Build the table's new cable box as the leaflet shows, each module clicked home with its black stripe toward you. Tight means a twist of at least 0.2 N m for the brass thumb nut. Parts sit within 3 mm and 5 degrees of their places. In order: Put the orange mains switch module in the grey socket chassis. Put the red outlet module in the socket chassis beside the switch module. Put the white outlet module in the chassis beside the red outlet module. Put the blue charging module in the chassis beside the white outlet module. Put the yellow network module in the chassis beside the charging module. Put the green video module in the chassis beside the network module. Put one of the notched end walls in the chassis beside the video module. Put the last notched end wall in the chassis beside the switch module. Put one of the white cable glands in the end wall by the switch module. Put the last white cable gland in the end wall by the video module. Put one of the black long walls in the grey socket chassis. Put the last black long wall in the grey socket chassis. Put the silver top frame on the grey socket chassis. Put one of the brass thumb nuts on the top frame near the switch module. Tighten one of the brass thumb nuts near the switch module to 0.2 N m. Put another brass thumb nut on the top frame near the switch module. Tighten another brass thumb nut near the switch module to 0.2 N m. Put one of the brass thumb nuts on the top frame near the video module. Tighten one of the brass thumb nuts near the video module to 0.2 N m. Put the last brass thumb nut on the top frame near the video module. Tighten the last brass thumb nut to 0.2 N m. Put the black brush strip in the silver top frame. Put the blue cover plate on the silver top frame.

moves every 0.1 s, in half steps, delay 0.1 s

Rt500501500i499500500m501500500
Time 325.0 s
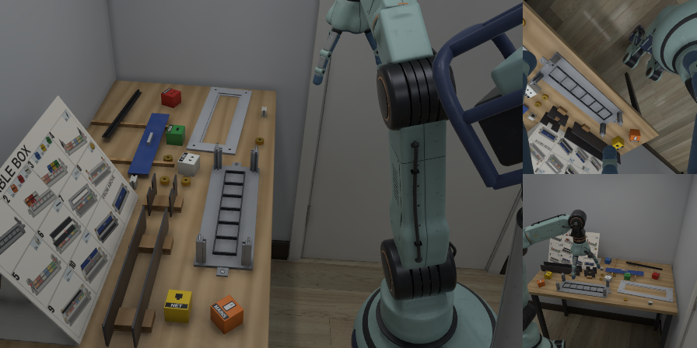C537 R552618508500600499528499404142t500418647i571541647m429541647e565592430

R506498500t500512500i490494500m510494500
R517496500
R535492498t500510499i491495499m509495499
R556490498t500507499i491495499m509495499
R569490498t500506500i490495500m510495500
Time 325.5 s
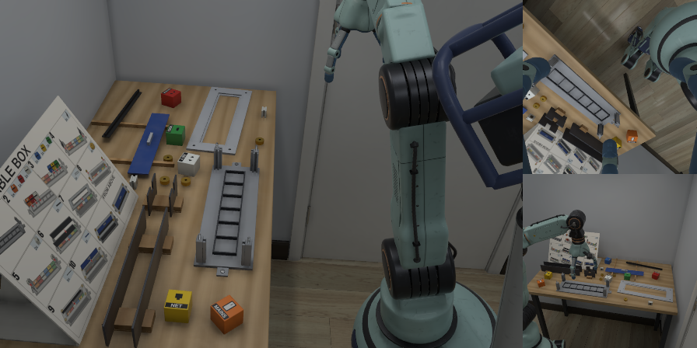C537 R557617508500600499528499404121t500431647i559534647m441534647e565591430

R572496497t500505500i490494500m510494500
R556506498t500506500i489494500m511494500
R533514498t500507500i490494500m510494500
R513512499t500508500i490494500m510494500
Rt500509500i490494500m510494500
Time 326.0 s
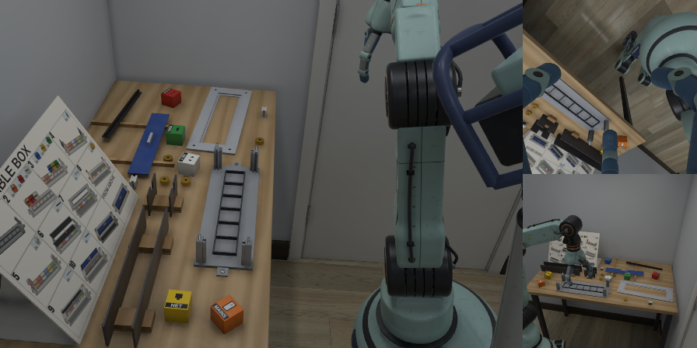C537 R571618507500600499528499404087t500443647i542524647m458524647e566591428

Rt500509500i496497500m504497500
Rt500509500i496497500m504497500
Rt500511500
Rt500507500i488493498m512493498
Rt500501500i499500500m501500500
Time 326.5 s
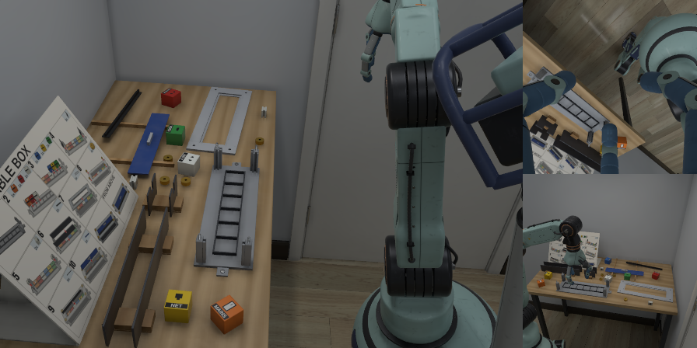C537 R571618507500600499528499404063t500458647i533519646m467519646e566591428

Rt500509499i491495498m509495498
Rt500502500i504503501m496503501 B500498499
B501495498
B501492496
R499502502 B502489494
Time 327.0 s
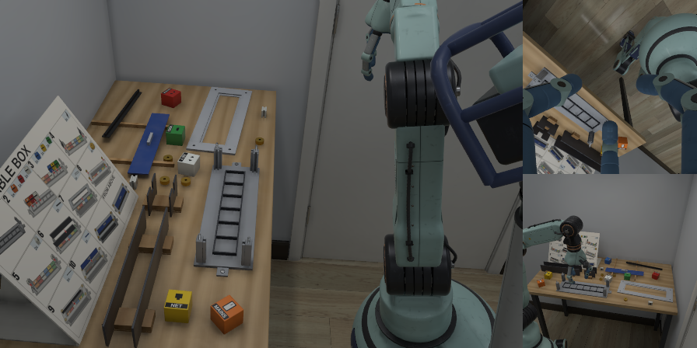C537 R571618509500600499527499404061t500461646i533519647m467519647e566591429

B502485493
B503481491
B503478489
B504476488
B504473487
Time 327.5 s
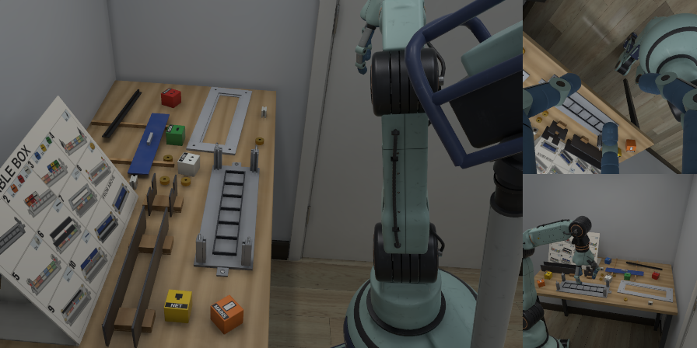C537 R570618519500600499524499403064t500460646i534520647m466520647e561591440

B505470486
B505468485
R500500500 B505466484
B505465483
B505464482
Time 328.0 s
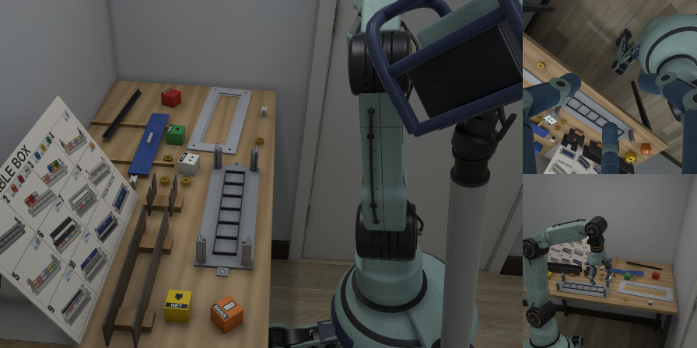C537 R568618536500600499518499402064t500460646i534520647m466520647e555591458

B505462481
B505461481
B506461481
B506461481
B506461481
